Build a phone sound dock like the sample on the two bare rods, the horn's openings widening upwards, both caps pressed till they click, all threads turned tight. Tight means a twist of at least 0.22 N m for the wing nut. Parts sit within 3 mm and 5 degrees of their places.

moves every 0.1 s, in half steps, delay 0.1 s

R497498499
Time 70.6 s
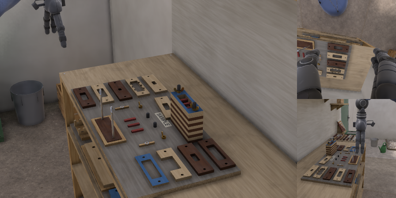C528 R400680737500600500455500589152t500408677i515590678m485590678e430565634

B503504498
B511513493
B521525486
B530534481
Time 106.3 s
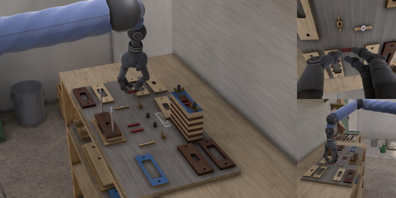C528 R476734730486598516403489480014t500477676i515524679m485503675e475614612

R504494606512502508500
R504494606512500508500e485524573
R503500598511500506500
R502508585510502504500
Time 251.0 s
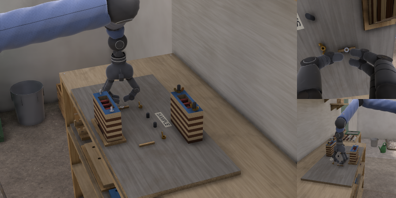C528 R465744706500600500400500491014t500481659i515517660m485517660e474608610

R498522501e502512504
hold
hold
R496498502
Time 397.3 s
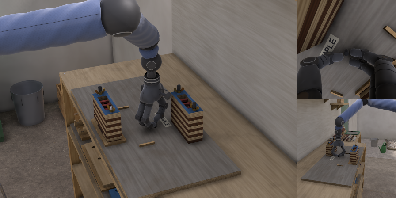C528 R498747668500600500436500423010t500483659i515516660m485515660e475604576

Rt500504500i500495500m500495500
Rt500503500i500495500m500495500
Rt500498500i500499500m500495500
Rt500500499i500498499m500500499
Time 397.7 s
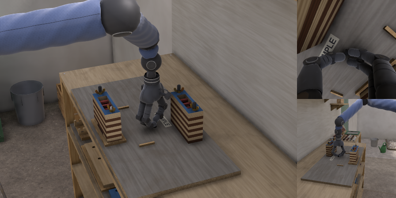C528 R498747668500600500436500423004t500485659i515513661m485510660e475604576

Rt500505497i500495497m500498498
Rt500510495i500492496m500495497
Rt500513493i500490494m500492496
Rt500512493i500489494
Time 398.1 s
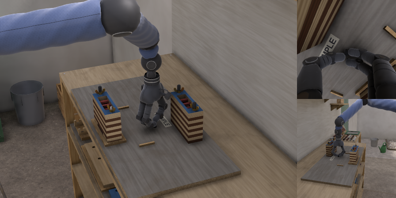C528 R498747668500600500436500423001t500486659i515514661m485506657e475604576

Rt500509495i500489495m500498499
Rt500506496i500489495m500501501
Rt500505497i500490496m500503502
Rt500506496i500489495m500501501
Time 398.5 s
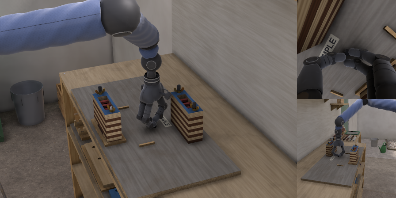C528 R498747668500600500436500423000t500487659i515514661m485504657e475604576

R496484502t500508495i500488494m500499500e498490501
R496458500t500510494i500487493m500498498
R485430495m500497499
R465410484500498500500t500511494i500486493m500497499
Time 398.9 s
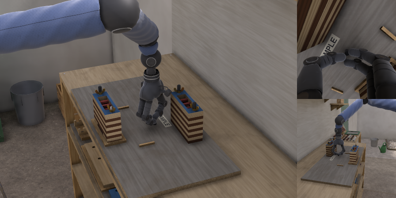C528 R497740667500600500436500423000t500487659i515514662m485503656e474598574

R446404472500496500500t500510494m500499500e479442453
R434406466500496500500m500499500e475440450
R429412464498496501500t500511493i500484492m500498499
R429414464498496501500
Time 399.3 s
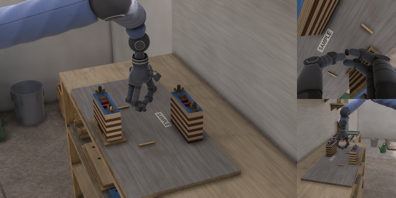C528 R485720660502600501438501421000t500487659i515515662m485502656e468585563

R427416463499496503500t500512493i500483491
R421420461499494503500m500498499e468454444
R416438459498494501500e471462449
R411464456498494501500e477480453
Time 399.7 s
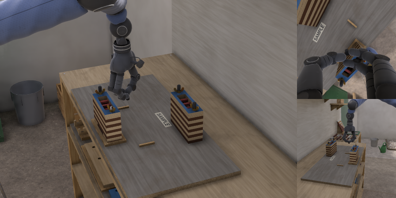C528 R470705652502600501441502419000t500487659i515515662m485501656e462576551

R421492461e487498462
R446512472497496503500
R471516488
hold
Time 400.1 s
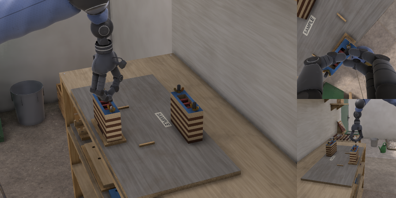C528 R458706645501600500443501418000t500487659i515515662m485501656e460576546

R494500500
hold
hold
hold
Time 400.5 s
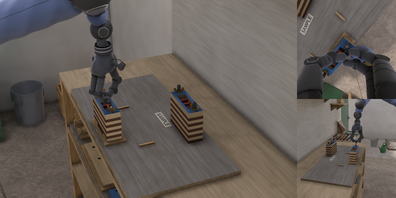C528 R457706645501600500443500418000t500487659i515515662m485501656e460576546

hold
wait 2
R503506497
R508512493
R506512493
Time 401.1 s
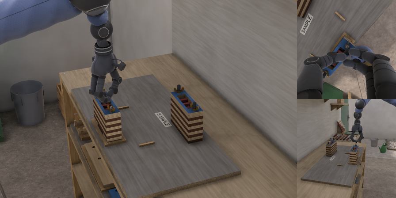C528 R458707645501600500443500418000t500487659i515515662m485501656e461577546

R499506498
hold
hold
hold
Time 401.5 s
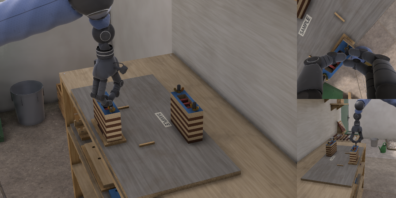C528 R459709644500600500443500418000t500487659i515515662m485501656e461578546

Ri500482490
R498498501
R498500501
hold
R496502502
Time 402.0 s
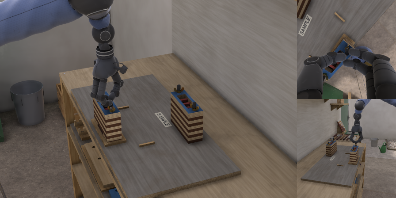C528 R459709644501600500443500418000t500487659i515515662m485501656e461578546

R496502502
R498504501
R498504501
R498504501
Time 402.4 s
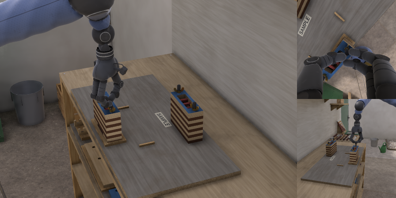C528 R459710644501600500443500418000t500487659i515515662m485501656e461579546

R496502502
R496502502
R496504502
R496506502
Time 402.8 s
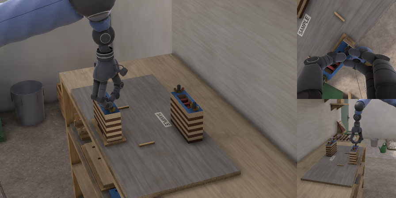C528 R459711644501600500443500418000t500487659i515515662m485501656e462579546

R498508501
R498512501
R498514501
R498498501
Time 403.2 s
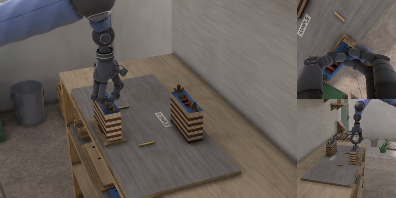C528 R459711644501600499443500418000t500487659i515515662m485501656e462580546

Rt500513492i500484493
hold
hold
hold
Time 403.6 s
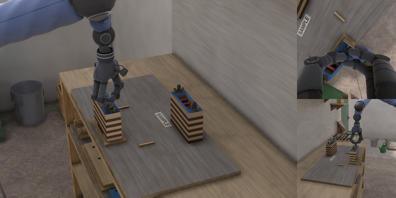C528 R459711644501600499443500418000t500487660i515515662m485501656e462580546

hold
R496496500
hold
R496494502t500511492m500499499
Rt500512492
Rt500513491i500484492m500498499
Ri500483492m500497499
Rt500514491
hold
Rt500511493i500487494m500498499
Rt500504498i500495498m500499500
Rt500499500i500501500m500501500
Rt500497500i500502500m500502500
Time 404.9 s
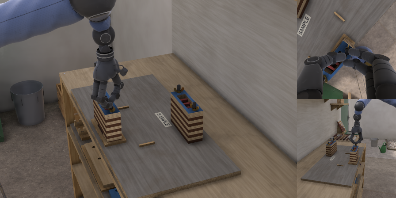C528 R459711644501600500443500418000t500487661i515514663m485501657e462579546

Rt500496499i500504499m500504499
Rt500495500i500505500m500505500
Rt500490499i500510498m500517501
Rt500483499i500516498m500519502
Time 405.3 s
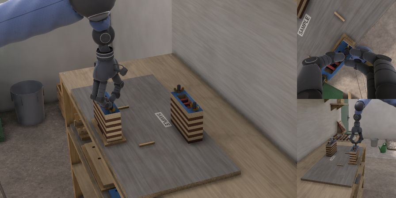C528 R459711644501600500443500418010t500481660i515520662m485507657e462579546

Rt500484500i500515498m500523503
Ri500509499m500518502
hold
hold
